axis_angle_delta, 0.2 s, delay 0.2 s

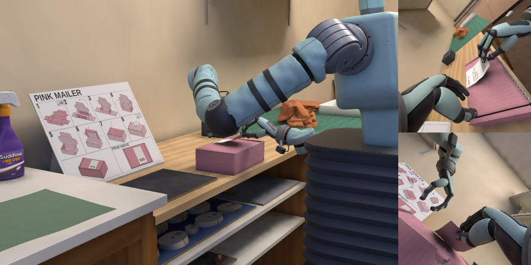R 440 -51 866, 88 3 -47, 47 -6 88, 0, tips 13 36 104, 18 44 105, 4 45 105. L 505 53 880, 0 0 -100, -42 91 0, 28, tips 13 -19 105, 18 -59 105, 3 -60 105. Base. Camera -342 1462 1196, 52 -83 -19, -85 -53 0

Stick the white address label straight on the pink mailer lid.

right position: -0.4 0.0 -0.1; rotation: -0.09 0.06 0.99 0.8; thumb: 0.3 1.5 -0.6; index: -0.1 -1.1 -0.5; middle: 0.0 -0.6 -0.3
left position: 0.2 -3.2 -0.3; rotation: 0.05 -0.10 -0.99 3.8; gripper: 2.8; thumb: 0.0 0.1 -0.1; index: 0.0 0.0 0.0; middle: 0.0 0.0 0.0
base: 0.0 0.0 0.0
